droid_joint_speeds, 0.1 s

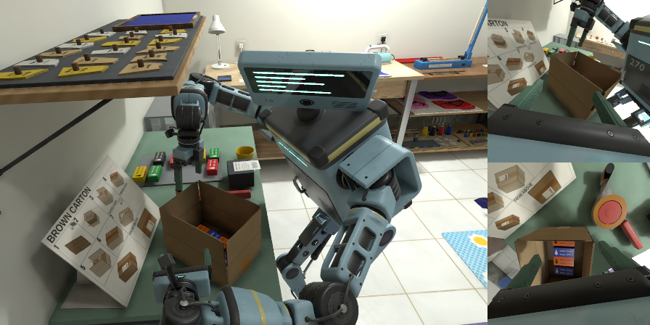R joints 142 35 -97 109 -76 87 119, 477 -129 235, 12 1 -99, -71 -70 -9, 110. L joints 88 33 -34 64 -53 97 -73, 573 188 223, -25 -94 -24, -97 25 -1, 95. Torso joints 389. Base. Camera 631 742 802, -32 -80 -51, -92 39 -4

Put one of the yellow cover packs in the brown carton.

[-0.17, 0.69, -0.08, 0.06, -0.37, -0.02, -0.92, 0.00, 0.00, -0.01, 0.00, -0.01, 0.00, 0.00, 0.00, 0.14, 0.001, 0.000, 0.000, 0.00]
